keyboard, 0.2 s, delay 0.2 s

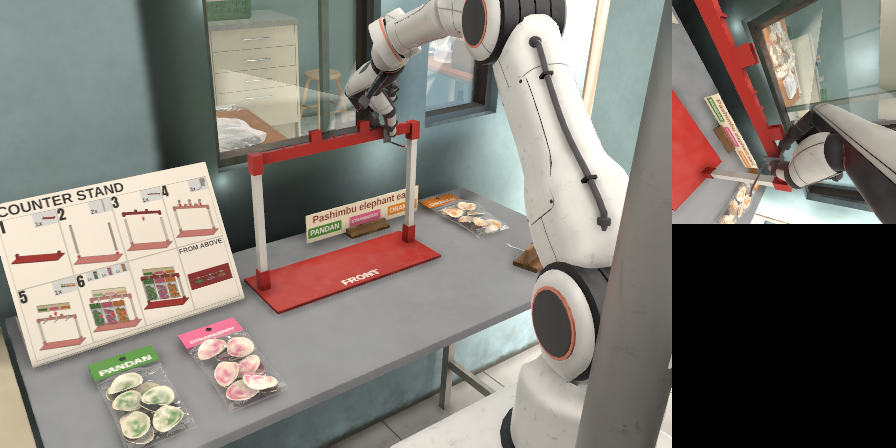R 109 406 1360, 42 81 41, -67 -2 74, 0, tips 30 51 177, 30 85 180, 8 50 102, -13 47 96, -28 48 87. Base. Camera 722, 0 43 90, 100 1 0

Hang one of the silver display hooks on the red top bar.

> z13 thumb -4 -8 1 index 0 2 0
